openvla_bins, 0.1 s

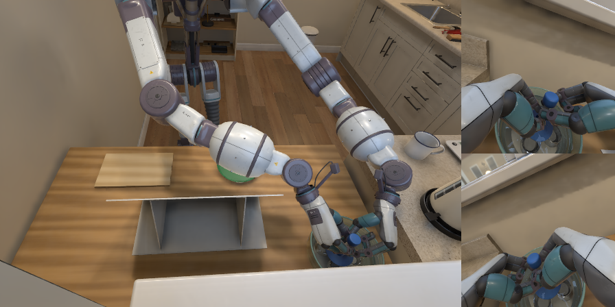R 334 255 662, 73 56 39, -22 73 -64, 3, tips 22 41 153, 24 73 155, 9 56 79. L 351 275 685, -74 59 34, -30 -73 61, 5, tips 22 -39 152, 25 -72 155, 9 -56 78. Base. Camera 761, 6 -65 -76

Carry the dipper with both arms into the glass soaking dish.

122 123 124 128 128 128 34 128 125 129 127 133 128 128 127 131 136 122 124 128 128 128 39 128 131 129 128 124 129 128 126 130 128 128 128
